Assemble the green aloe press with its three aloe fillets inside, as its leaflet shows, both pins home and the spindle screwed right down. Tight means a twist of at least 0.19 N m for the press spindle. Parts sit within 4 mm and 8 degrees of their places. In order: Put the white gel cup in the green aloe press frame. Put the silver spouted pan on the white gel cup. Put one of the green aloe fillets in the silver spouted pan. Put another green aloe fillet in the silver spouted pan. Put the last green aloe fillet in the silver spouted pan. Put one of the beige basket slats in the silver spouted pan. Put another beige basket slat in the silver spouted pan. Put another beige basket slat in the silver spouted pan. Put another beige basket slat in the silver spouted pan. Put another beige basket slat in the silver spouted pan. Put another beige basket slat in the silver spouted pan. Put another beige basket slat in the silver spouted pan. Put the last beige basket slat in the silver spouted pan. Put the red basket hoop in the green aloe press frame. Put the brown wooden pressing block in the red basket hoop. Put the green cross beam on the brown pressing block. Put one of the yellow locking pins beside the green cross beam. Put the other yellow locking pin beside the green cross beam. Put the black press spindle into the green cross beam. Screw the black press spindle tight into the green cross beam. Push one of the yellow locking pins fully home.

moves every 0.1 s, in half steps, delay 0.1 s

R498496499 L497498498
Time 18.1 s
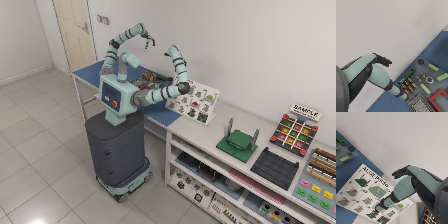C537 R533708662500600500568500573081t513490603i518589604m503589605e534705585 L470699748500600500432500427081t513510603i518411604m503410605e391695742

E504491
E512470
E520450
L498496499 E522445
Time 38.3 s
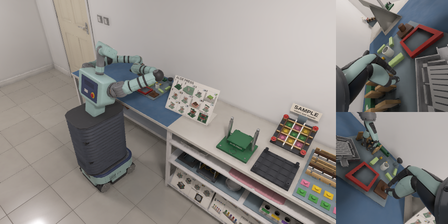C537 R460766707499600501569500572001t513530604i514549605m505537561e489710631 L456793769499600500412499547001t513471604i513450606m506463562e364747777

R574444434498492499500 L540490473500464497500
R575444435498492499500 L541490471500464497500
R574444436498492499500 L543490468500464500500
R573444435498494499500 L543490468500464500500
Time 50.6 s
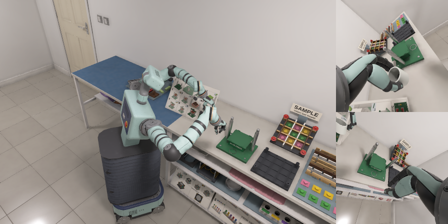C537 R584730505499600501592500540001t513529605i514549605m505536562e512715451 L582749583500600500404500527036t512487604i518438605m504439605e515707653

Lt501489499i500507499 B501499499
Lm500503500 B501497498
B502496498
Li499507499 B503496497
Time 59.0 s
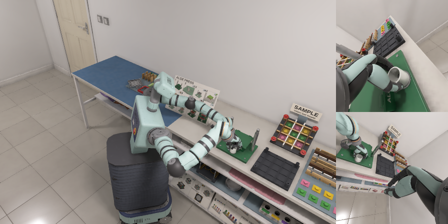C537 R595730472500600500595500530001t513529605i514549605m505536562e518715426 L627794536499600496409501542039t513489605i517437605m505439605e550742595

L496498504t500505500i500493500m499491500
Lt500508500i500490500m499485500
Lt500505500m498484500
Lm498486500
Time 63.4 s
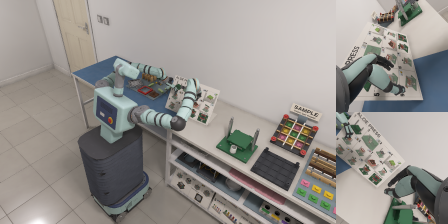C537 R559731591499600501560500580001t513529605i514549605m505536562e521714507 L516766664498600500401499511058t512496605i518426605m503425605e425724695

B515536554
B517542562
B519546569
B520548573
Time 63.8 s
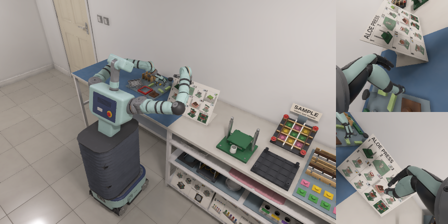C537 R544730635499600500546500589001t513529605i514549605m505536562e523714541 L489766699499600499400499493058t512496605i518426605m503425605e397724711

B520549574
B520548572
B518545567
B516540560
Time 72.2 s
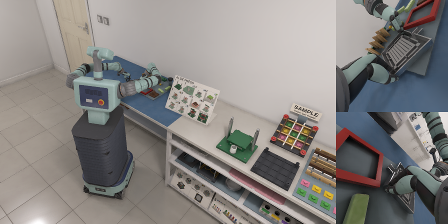C537 R448802756497599509406500465000t513534605i514545606m505536562e485750691 L409802770500600500406500465000t512467605i514454606m505463562e321749732

Rt504530483 Lt504471484i506527483m500500497
Rt503524487i505476487m500500497 Lt504468481i506530480
Rt502518492i503483491m500500497 Lm500500497
Rt502514494i503486494 Lt505469481i506529481
Rm500500497 Lm500500497
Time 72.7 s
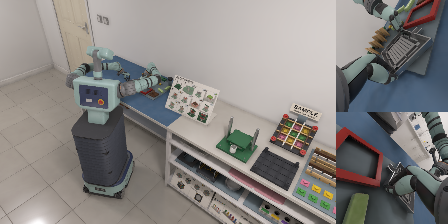C537 R448802756496599509406500465000t513535604i514545605m505536557e485750691 L409802770500600500406500465000t513465604i514456605m505463558e321749732

R499494498 L499492498
R497490499 L499488498
R497482497m500500498 L499482496m500500498
R497476497t501517493i503484492 L497476497
R497474497t502520491i504480490m500501498 L497474497
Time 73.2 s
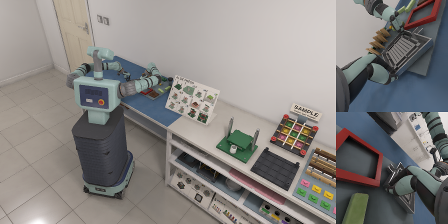C537 R448801756497600509406500465000t513535604i514545605m505537555e485750691 L409801770500600500406500465000t513465604i514456605m505463556e321748732

R499472496t502523489i504477488 L499474496m500500498
R499474496t503526486i505475486 L499474496
R499476496t504529484i506473483 L499476496
Rt504532481i506470480 L497484497
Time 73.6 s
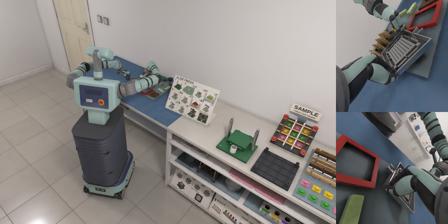C537 R448796756497599510406500465000t513535604i514544605m505538553e485747691 L409796770500600500406500465000t513465604i514456605m505463554e320746733

R497490497 L497490497m500499499
hold
hold
hold
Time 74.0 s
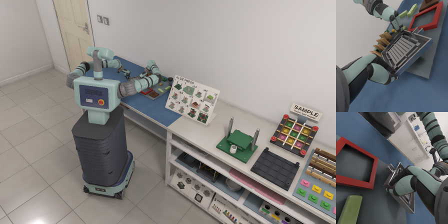C537 R448794756497599509406500465000t513535604i514544605m505538553e486747691 L409794770500600500406500465000t513465604i514456605m505462553e320745733

hold
hold
hold
R496496495
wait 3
R498490494 L499492496500502500500
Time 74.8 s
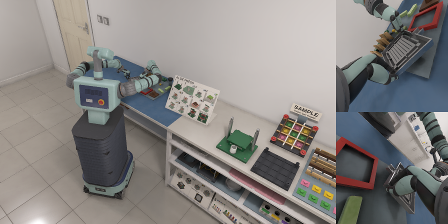C537 R448794755497599509406500465000t513535604i514544605m505538553e486747691 L409794770500600500406500465000t513465604i514456605m505462553e320745733

R497486491502502499500 L498486494
R495478485502504499500 L496478489500504500500
R493470479500504500500 L495470485500504500500e498484501
R491462473500506500500 L494462483500506500500e496478501
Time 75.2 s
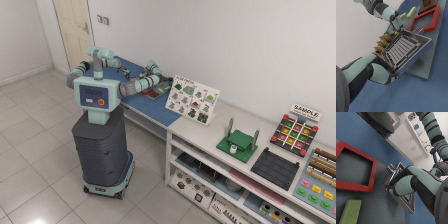C537 R448792754497599510405500467000t513535604i514544605m505538553e488746689 L409792769500600500406500467000t513465604i514456605m505462553e319744733

R490454470500508500500 L493454479498508501500
R487446462498510501500 L494444475498510501500
R485436456498512501500e523464475 L493436473500512500500
R485432455498512501500e522460471 L492432471500514500500
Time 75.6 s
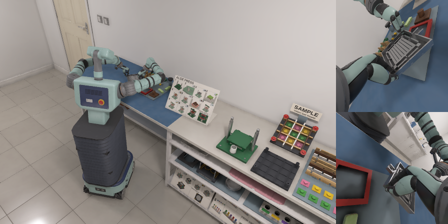C537 R446782747498599510403500474000t513535604i514544605m505538553e493741684 L408782765500600500404500473000t513465604i514456605m505462553e317738733

R482428453498512501500 L492428469498514501500
R481426451498512501500 L491426467498514501500
R483428451498512501500 L493428467498512501500
R483428451498514501500 L493428468498512501500
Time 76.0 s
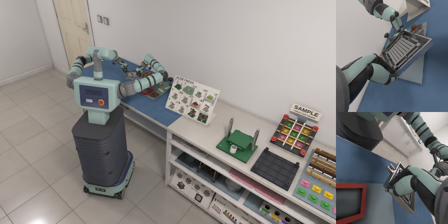C537 R442767737499599510401500484000t513535604i514544605m505538553e498732676 L406767758500600499401500483000t513465604i514456605m505462553e314731732

R481428451498514501500 L493428468498514501500
R482430453498512501500 L493430468500514500500
R483434457498510501500 L494434470500512500500
R485440463500510500500 L495442474498510501500
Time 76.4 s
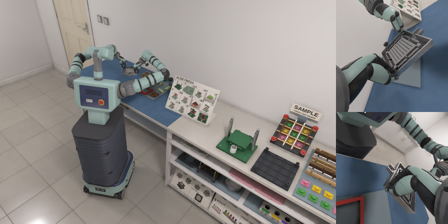C537 R439753727499600509400500494000t513535604i514544605m505538553e501724668 L405753752500600499400500493000t513465604i514456605m505462553e314724731

R487448468500508500500 L495450479498510501500
R489458474498506501500 L496460482500508500500
R491468480498506501500 L497468484500506500500
R493476485 L496476489
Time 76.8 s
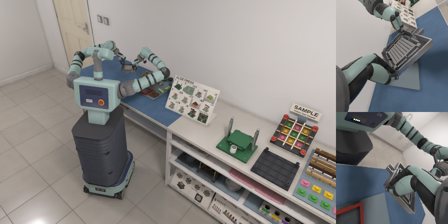C537 R436743721500600509400500500000t513535604i514544605m505538553e502719664 L405744748499600499400499499000t513465604i514456605m505462553e314719730

R494484489 L496484493
R496490493t505531481
hold
R497494499
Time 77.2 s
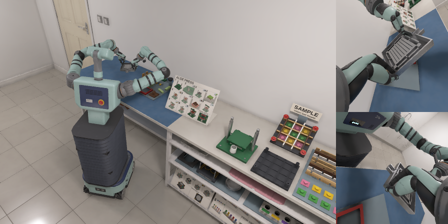C537 R436741719500600509400500501000t513535604i514544605m505538553e502718663 L404741747499600498400499500000t513465604i514456605m505462553e314718730

hold
hold
B498496498
B494488494
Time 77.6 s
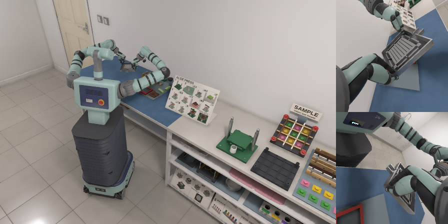C537 R436741719500600509400500501000t513535604i514544605m505538553e502718663 L404741747499600498400499500000t513465604i514456605m505462553e314718730

B489480489
L509492488501502502500 B485472485
B480464481
L506494493 B477457477
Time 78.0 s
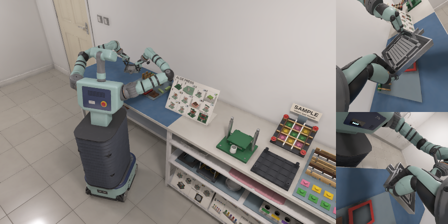C537 R448741710500600509400500504000t513535604i514544605m505538553e510718653 L417741739499600498400499505000t513465604i514456605m505462553e325717726

B474452474
B471448472
B469444470
B468442468
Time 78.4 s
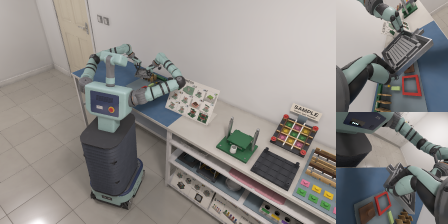C537 R474741687501600509401500513000t513535604i514544605m505538553e530718627 L446741719499600498401499513000t513465604i514456605m505462553e351718714

B467441468
B467441468
R496496497500502500500 B468443469
B469445470
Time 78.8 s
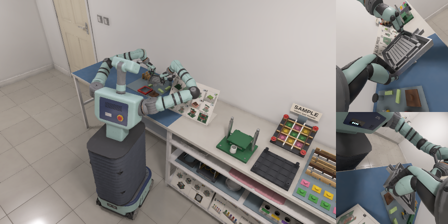C537 R503741657501600509403499522000t513535604i514544605m505538553e553718592 L479741691498600499403499523000t513465604i514456605m505462553e383717696

R493494500 B472449472
B475454475
B478460479
B481466482
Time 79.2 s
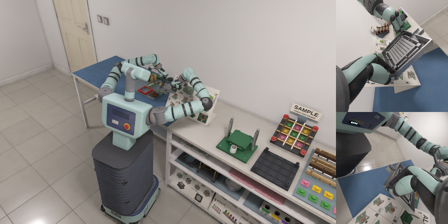C537 R525741630502600509405499531000t513535604i514544605m505538553e569718560 L503741666498600499405499530000t513465604i514456605m505462553e409718678

B486473486
B491482490
B495491495
B498495498
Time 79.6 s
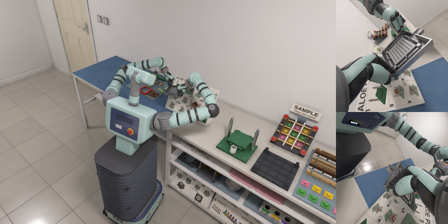C537 R534741616502600509406499535000t513535604i514544605m505538553e577718543 L514741653498600499406499534000t513465604i514456605m505462553e422718668

B500491496
B501482491
B502472486
B502463481
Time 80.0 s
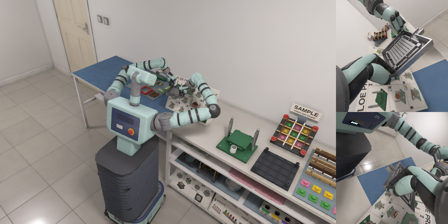C537 R538741614503600508407500537000t513535604i514544605m505538553e581718538 L519741651499600498407500536000t513465604i514456605m505462553e429718665

B502454477
B502447473
B502442470
B501438468
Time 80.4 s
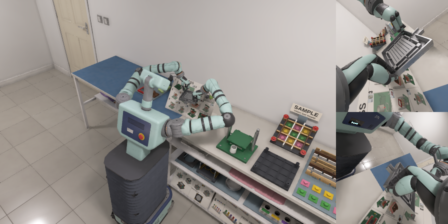C537 R563741595503600508410500543000t513535604i514544605m505538553e597718519 L547741633498600499410499543000t513465604i514456605m505462553e454718657

B501434467
B502433466
B502433466
B502434467
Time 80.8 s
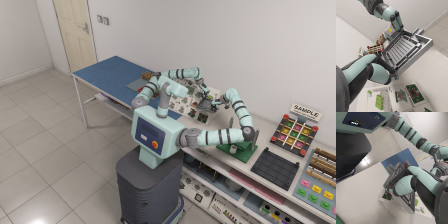C537 R593741567504600508415499552000t513535604i514544605m505538553e619718489 L581741607498600499415499552000t513465604i514456605m505462553e490718641

Lt506470482 B502437469
B501443471
B501449474
B502456477
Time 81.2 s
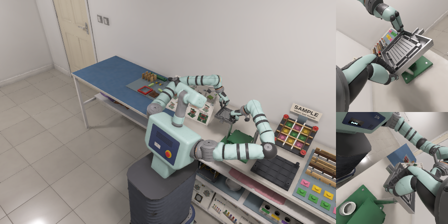C537 R618742540504600508420499560000t513535604i514544605m505538553e636718459 L609741581498600499420498560000t513465604i514456605m505462553e522718622

B502464482
B501473487
B500483491
B500492496
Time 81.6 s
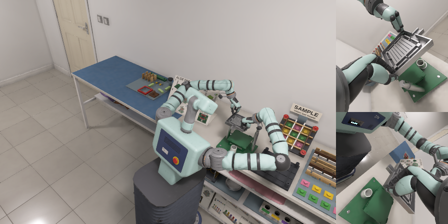C537 R631742524505600507423499564000t513535604i514544605m505538553e646718440 L624741565498600499423498564000t513465604i514456605m505462553e541718610

hold
hold
hold
hold
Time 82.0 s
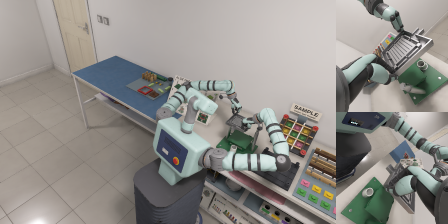C537 R630741523505600507423500564000t513535604i514544605m505538553e647718438 L624741565498600499423499564000t513465604i514456605m505462553e543718608

hold
hold
hold
hold
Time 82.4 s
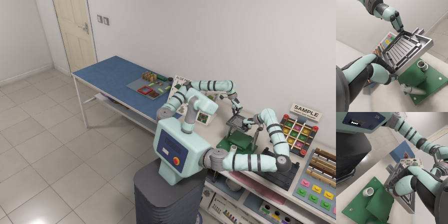C537 R631741523505600507423499564000t513535604i514544605m505538553e646718437 L624741564498600499423499564000t513465604i514456605m505462553e544718608

R501496503 L500496504
R507498507 L507498507
R515502514 L515502514
R524504522 L522504521
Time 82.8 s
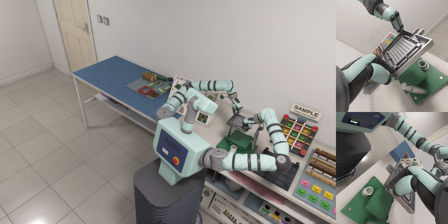C537 R632742524505600507423499564000t513535604i514544605m505538553e647718438 L626742566498600499423499564000t513465604i514456605m505462553e544718607

R535506531501498498500 L531506529501498498500
R542510535 L539510536
R540524534 L539524536
R535538531 L535538531
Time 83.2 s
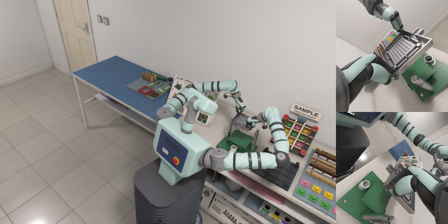C537 R641745531505600507423499564000t513535604i514544605m505538553e649721445 L634745572498600499423499563000t513465604i514456605m505462553e549721605

R519548519 L520546517
R504552505 L504552505
R496554500 L496554500
R496554500 L496554500
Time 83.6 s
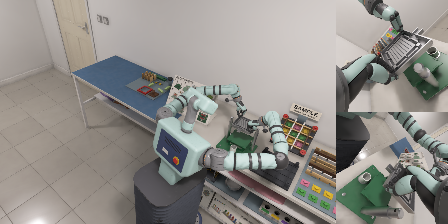C537 R646757534505600507423499564000t513535604i514544605m505538553e651727448 L639757576498600499423499563000t513465604i514456605m505462553e552727603

R496556500e503524499 L496556500
R497556501e503522499 L496558500
R498554499 L496556500
R497552498 L496552500e500530500
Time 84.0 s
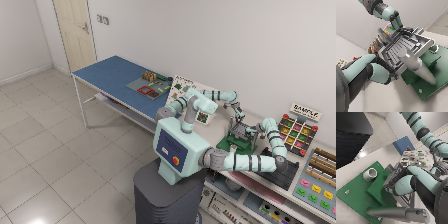C537 R646770534505600507423499564000t513535604i514544605m505538553e651732447 L638770576498600500422499563000t513465604i514456605m505462553e551735605

R496542500 L496542500e501522498
R494534499 L496534500e501522498
R497522498 L496522500
R498510499 L496510500
